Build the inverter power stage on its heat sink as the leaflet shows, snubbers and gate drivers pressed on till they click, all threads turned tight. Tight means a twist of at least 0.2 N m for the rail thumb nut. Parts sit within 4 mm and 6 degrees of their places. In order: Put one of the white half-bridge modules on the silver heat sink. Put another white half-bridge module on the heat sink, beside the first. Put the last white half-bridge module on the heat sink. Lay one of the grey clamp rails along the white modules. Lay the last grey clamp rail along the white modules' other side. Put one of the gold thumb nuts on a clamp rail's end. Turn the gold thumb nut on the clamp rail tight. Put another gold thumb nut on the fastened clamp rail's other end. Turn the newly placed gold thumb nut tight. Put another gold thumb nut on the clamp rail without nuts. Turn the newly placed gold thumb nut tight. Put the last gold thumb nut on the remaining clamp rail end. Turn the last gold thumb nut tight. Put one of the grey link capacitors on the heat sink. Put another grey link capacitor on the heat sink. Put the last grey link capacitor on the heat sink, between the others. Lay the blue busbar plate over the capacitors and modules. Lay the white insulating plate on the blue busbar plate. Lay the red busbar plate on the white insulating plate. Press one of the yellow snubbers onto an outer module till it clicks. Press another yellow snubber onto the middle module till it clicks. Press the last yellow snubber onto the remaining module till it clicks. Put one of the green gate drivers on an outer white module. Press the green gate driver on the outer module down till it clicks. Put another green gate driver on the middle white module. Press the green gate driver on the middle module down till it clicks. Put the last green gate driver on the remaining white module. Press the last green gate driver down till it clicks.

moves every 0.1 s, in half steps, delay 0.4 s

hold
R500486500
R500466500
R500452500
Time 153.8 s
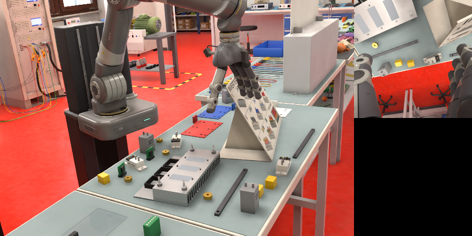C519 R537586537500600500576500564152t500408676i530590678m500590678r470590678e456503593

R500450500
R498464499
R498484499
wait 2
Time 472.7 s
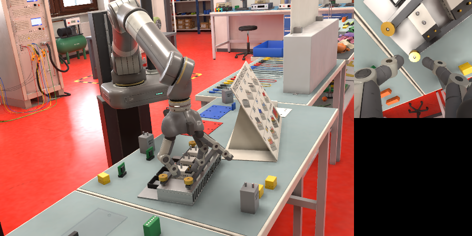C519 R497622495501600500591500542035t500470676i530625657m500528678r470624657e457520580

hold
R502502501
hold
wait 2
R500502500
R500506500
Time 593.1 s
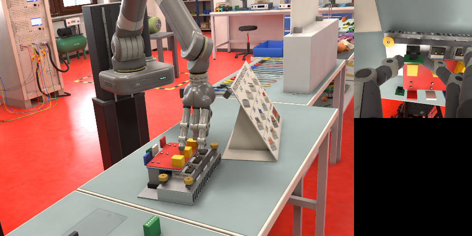C519 R512615540499600500460500408033t500472675i530599675m500528678r470606672e473483605

R500508500
R500508500
hold
R500502500
hold
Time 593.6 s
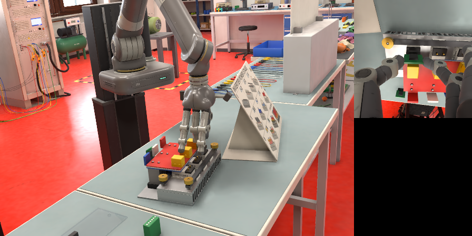C519 R512618540499600500460500408033t500472675i530599675m500528678r470606672e473484604

hold
Rt500515495m500475491r500502499
Rt500505499m500491498r500501500
R498500499t500499500m500501500
Rt500498500m500502500
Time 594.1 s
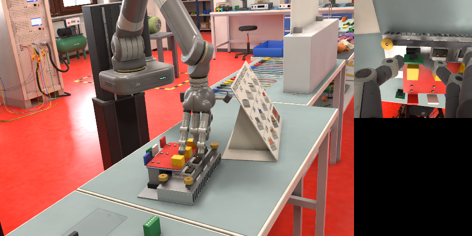C519 R512619540500600500460500408033t500472675i530599675m500528678r470606672e473485604

R500500500t500497500m500503500
hold
hold
Rt500498500i500507496r500506496
Ri500514491r500512491
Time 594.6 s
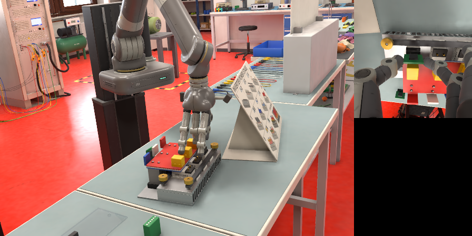C519 R512618540499600500460500408038t500469676i530599675m500531678r470605672e473484604

R500496500i500515491r500509493
R500492500t500499500i500514490r500512490
R498482499t500499500i500512490r500512490
R498474499501502498500t500504500i500510491m500496500r500513489
R500478500t500512500i500507494m500488500
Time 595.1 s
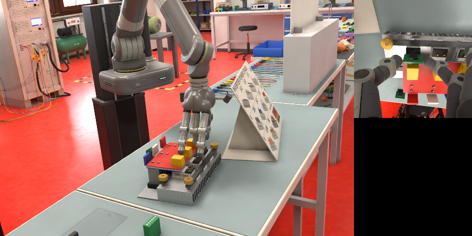C519 R512618540499600500460500408042t500466676i530608670m500532678r470611668e473484604

R500486500500500500500
R500492500t500504500m500497500
R500496500t500506498i500497502m500491497r500503497
Rt500503500i500500501m500497500r500504496
Rt500504499i500499501m500493498r500504497
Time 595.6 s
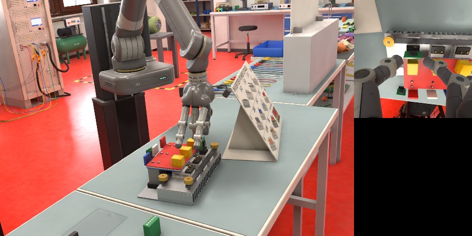C519 R512613540500600500459501409030t500472676i530624657m500525678r470620661e472482606

R500504500t500511496i500496503m500484494r500501499
R500506500t500500501i500501500m500500501r500505496
R500506500t500506499i500498502m500493498r500501499
R500506500t500497503i500503498m500508504r500503497
R500512500
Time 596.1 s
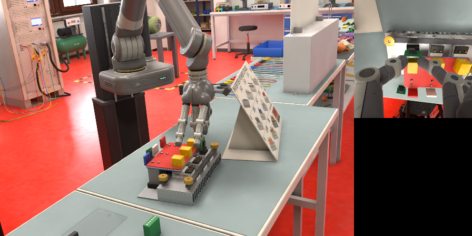C519 R512613540500600500459500409014t500479675i530624658m500516676r470621660e472482606

R500518500
R498526499t500497501
R498534499t500496501m500505502
R497536501t500496502m500506503
R497540501t500495503
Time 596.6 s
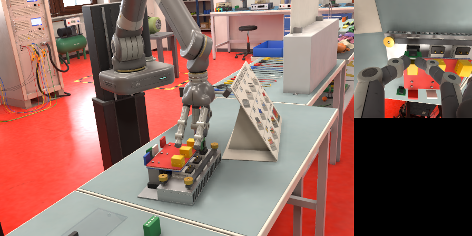C519 R512614540500600500459500409007t500483675i530625657m500514677r470624657e472483605

Rt500499501i500499501m500500501r500499501
Rt500504499i500496503m500492498r500494505
Rt500509497i500492507m500485494r500493506
R497540501t500512496i500493506m500481492r500492506
R494534494i500492506m500487494r500492506
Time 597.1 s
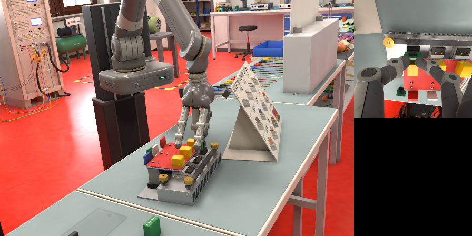C519 R512615540501600500459501409008t500483674i530625657m500514676r470624657e472483605

R494520491t500493506i500506494m500512505r500507494
R494506491t500486507i500508493m500517505r500509493
R494496494t500481506i500509493m500519504
R496486499t500484505m500513503
R494466506t500481502m500518502r500501499
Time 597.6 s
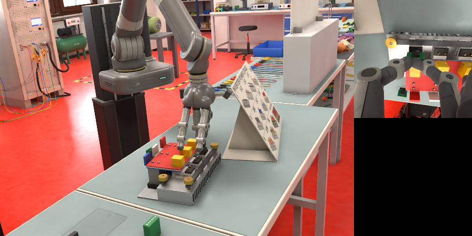C519 R512615541501600502459502409000t500486671i530616664m500507674r470616664e472484605

R484448513497502501500t500488499m500515500
R448460538500504500500t500494498m500510500
R414482560500506500500m500503500
R397504571500508500500
R394520571502510501500i500502498
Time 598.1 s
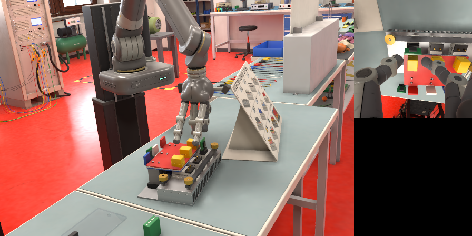C519 R510608541500600500458500409045t500464677i530623658m500532678r470624657e470479610

R397536571502510501500
R401546568502508501500
R407558563502508501500
R420570555502508501500
R446570538
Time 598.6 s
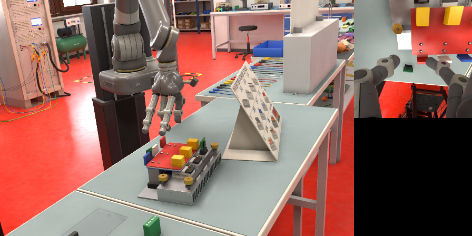C519 R483610560500600500452500413050t500462676i530623659m500536678r470624657e458469623

R471558519499502502500
R488534507
R498510503
hold
hold
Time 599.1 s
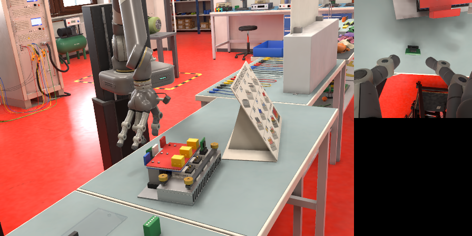C519 R465627573500600500447500415050t500462676i530623659m500535678r470624657e455471618

hold
hold
R501520498t500501500m500499500e496512478
R499538497501500498500e498522460
R499540497e504524462
R501532498500500500500e506520470
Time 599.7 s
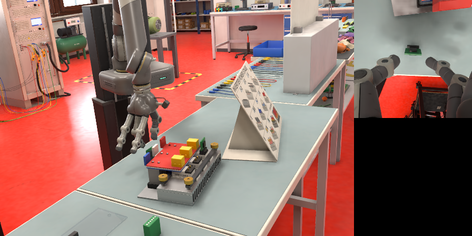C519 R464629573500600500447500415050t500462676i530623659m500535678r470624657e455472617

R501518503
hold
hold
Rt500504500i500502498m500495500
Rt500505500
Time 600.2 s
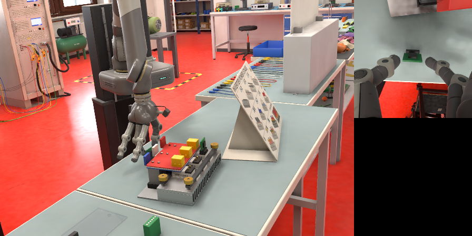C519 R464637573500600501447501415048t500463676i530623659m500535678r470624657e456477608

Rt500505500m500495500
Rt500505500m500495500
Rt500505500m500495500
Rt500503499m500495498
Rt500510497i500499500m500483494r500495505
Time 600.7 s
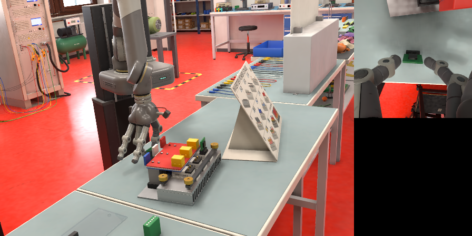C519 R464637573500600500447500415041t500466676i530622659m500531678r470624657e456477609

Rt500518494i500496503m500471489r500493506
Rt500521493i500493506m500469488r500493506
Rt500521493i500494504m500469488r500490508
Ri500495503r500494505
Ri500496503r500495503
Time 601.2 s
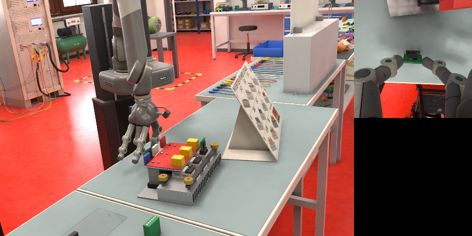C519 R464637573500600500447500415034t500469676i530617663m500527678r470621660e456477609

Ri500492505r500497502
R501496498i500493504r500496502
R501474498i500497502r500495503
R503446495i500497501
R513418485r500495503
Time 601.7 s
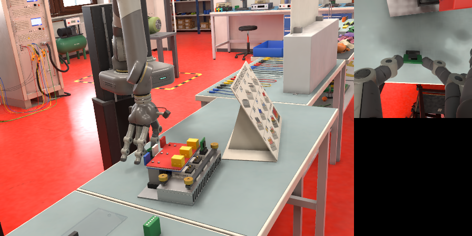C519 R464637573500600500447500415033t500470675i530608670m500527677r470609669e456477609

R526400472500498500500
R540400455502494501500i500496502
R550408440502494501500i500495502
R561420428502494501500
R569432419500492500500i500496502
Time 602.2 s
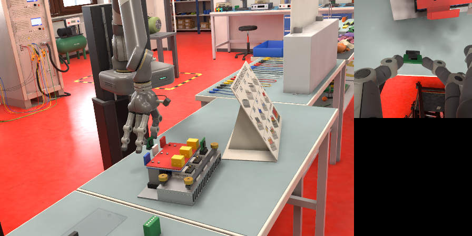C519 R467620569500600500447500415033t500470675i530601673m500527677r470602673e454469622

R575450413501490498500
R577468410501490498500
R580490407500490500500
R577512410500492500500e536552421
R567546422500492500500e535560420
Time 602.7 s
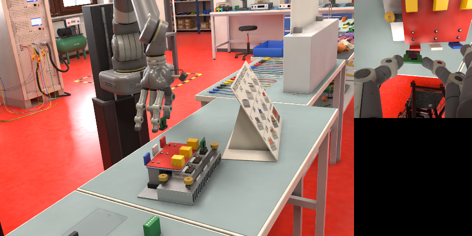C519 R484599549500600501454501411033t500470675i530595676m500527677r470601674e458470622

R548572439498494499500e532562430
R531576465e523550451
R513562487
R501534498
hold
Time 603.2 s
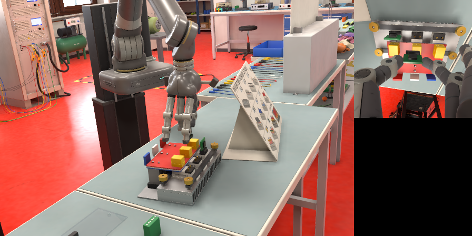C519 R504607527499600502461502408033t500470675i530595677m500527677r470601674e468485601

hold
R500500500
hold
hold
R500500500
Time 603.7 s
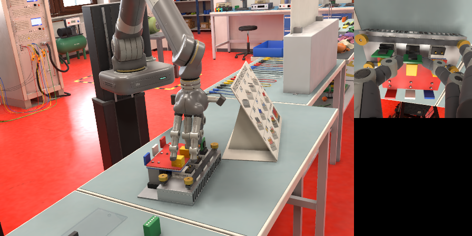C519 R505615525500600501461501408033t500470675i530595677m500527677r470601674e470489597

R502504501
R502508501
R500508500
R500508500
R500508500
R500508500
R500508500
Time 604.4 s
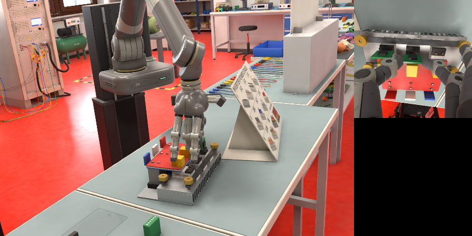C519 R505616525500600501461501408033t500470675i530595677m500527677r470601674e470490597

hold
R500502500
hold
hold
Rt500516495m500476492
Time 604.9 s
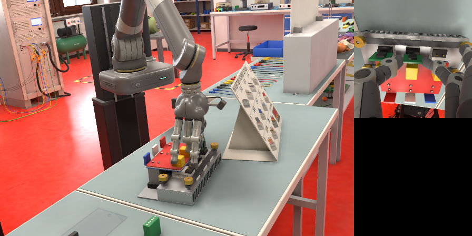C519 R505619525500600501461501408033t500470675i530595677m500527677r470601674e471491596

R500500500t500506499m500492498
Rt500499500m500501500
Rt500498500m500502500
Rt500497500m500502500
Rt500497500
Rt500497500m500501500
Rt500497500
Rt500496500
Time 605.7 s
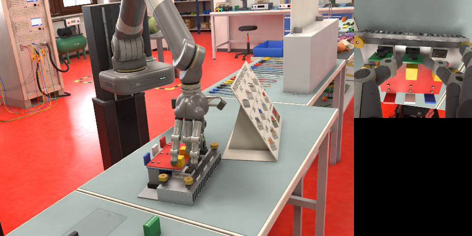C519 R505618525500600501461501408038t500468676i530595677m500530678r470601674e471491596

R501496503
R501492503
R501482503t500496501
R502474501497498501500t500501501i500530480m500496500r500524483
R502476501t500510501m500488500
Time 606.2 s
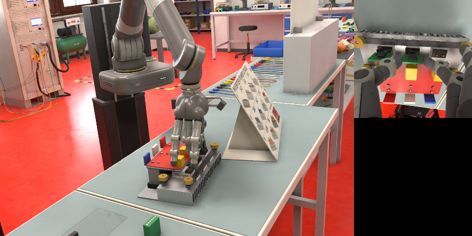C519 R505618525500600501461501408040t500467675i530595677m500530678r470601674e470491596

R499484502t500511500m500488500
R500494500t500512500m500495500
R500498500t500505500m500496500
Rt500505500
Rt500502499i500500501m500495498r500499500
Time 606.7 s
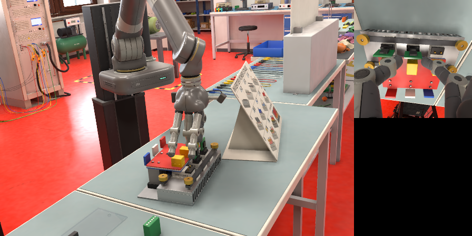C519 R506613525500600500462499408026t500472676i530622659m500521678r470623659e470488599

R498502499t500509497i500496504m500486495r500496503
R498504499t500503499i500500501m500496499r500501500
R500506500t500506498i500496504m500492497r500497503
R500508500t500498502i500502498m500508503r500502498
R500514500
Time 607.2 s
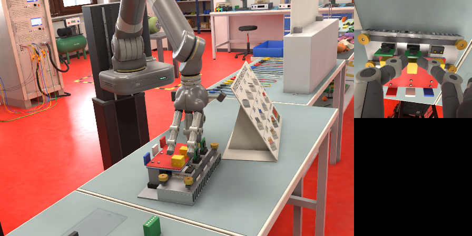C519 R506613525500600500462500408010t500480675i530624658m500513676r470623658e470488599

R500520500
R500526500t500497501
R498534499t500496502m500505502
R498538499m500505502
R500540500t500494503
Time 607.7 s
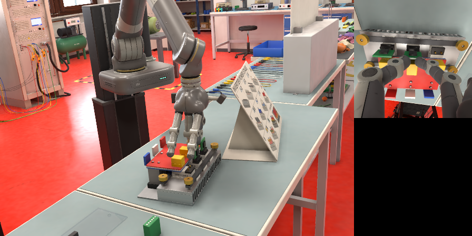C519 R506614525500600500462500408007t500483675i530624657m500514677r470624657e470489598

R500542500m500506503
Rt500498502i500499501m500500501r500499501
Rt500503500i500494505m500493498r500497503
Rt500508498i500493506m500485495r500495505
R498538499t500511496i500492506m500480492r500492506
R496524495t500508498i500492506m500486494r500492506
R496508492t500487506i500507494m500516505r500505496
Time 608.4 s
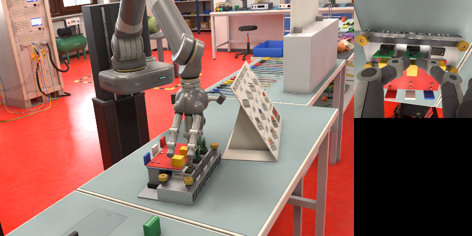C519 R506615525501600500462500408008t500483673i530624657m500515676r470624657e470489597

R496496492t500480506m500520504r500508494
R497486498t500483506m500514504r500507494
R499470512t500478504m500516502
R499454526499498502500t500486500m500515501
R501458563500494500500t500493499m500512500
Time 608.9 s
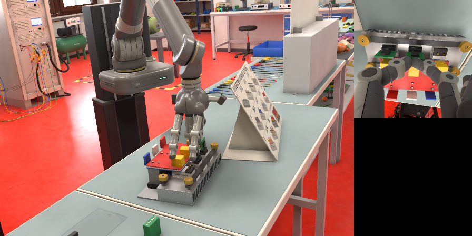C519 R506615525500600501462501408004t500484673i530619661m500512676r470620661e470489598

R502472600500490500500
R506482620500490500500
R508488624500490500500t500500499
R511494623502490501500
R517496625502488501500
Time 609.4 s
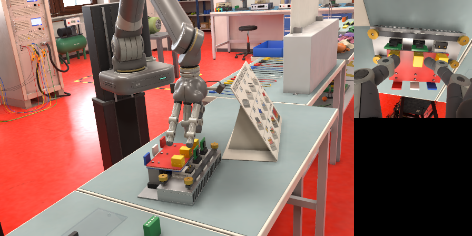C519 R505606535500600500465500406049t500462677i530625657m500535678r470625657e468478610

R523496624502488501500
R524498622503490499500
R527502622503490499500
R530502621502488501500
R534502622502488501500
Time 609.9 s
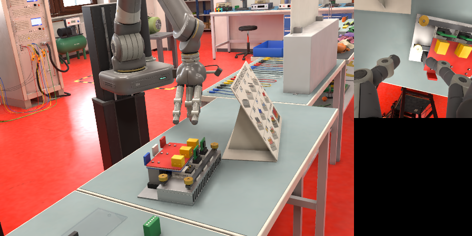C519 R509604570500600499475499403050t500462676i530625657m500536678r470625657e464467631

R537504621503490499500
R539506618503488499500
R543508616503488499500
R547510616503490499500
R550508613503490499500
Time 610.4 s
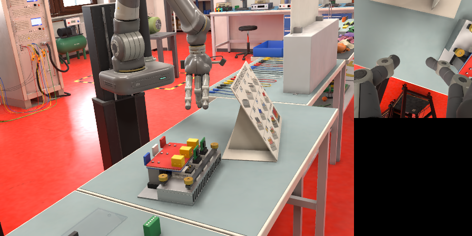C519 R517604605500600499485499401050t500462676i530625657m500536678r470625657e462463646

R552510612503488499500
R555512612503488499500
R560514612501488498500e551514496
R561516611501488498500
R563516607503488499500
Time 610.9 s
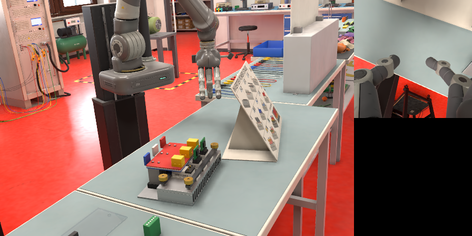C519 R530606637500600500496499400050t500462676i530625657m500536678r470625657e467463651

R566518607503490499500
R568522603501490498500
R570524600501488498500
R572526597501488498500
R575532593501490498500
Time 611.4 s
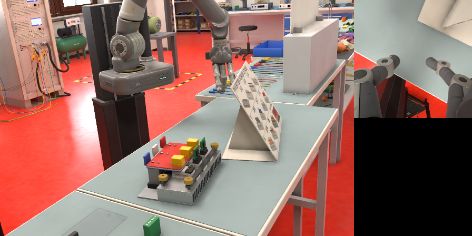C519 R547610668499600500507500400050t500462676i530625657m500536678r470625657e485469652

R575540586501492498500
R570546576501492498500
R551550553501494498500
R530548530501496498500
R513528509
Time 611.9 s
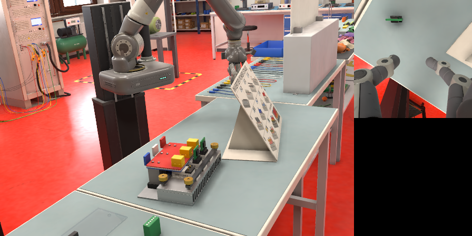C519 R567618696499600500517500402050t500462676i530625657m500536678r470625657e507483661

hold
R499498497
hold
R500504500m500499500
R501518498499496497500t500504500i500498502m500494499r500498502e509510494
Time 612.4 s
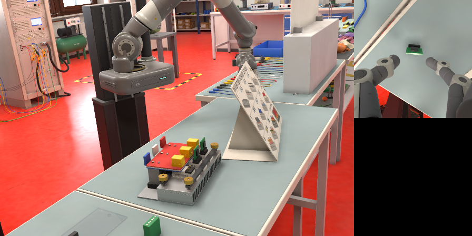C519 R577629707499600500521500402050t500462676i530625657m500536678r470625657e517492666

R502534497499494497500t500500501i500500501m500499500r500500501e517518497
R502538497t500501500
R501534498
R500518500r500500499
Ri500501499r500502498
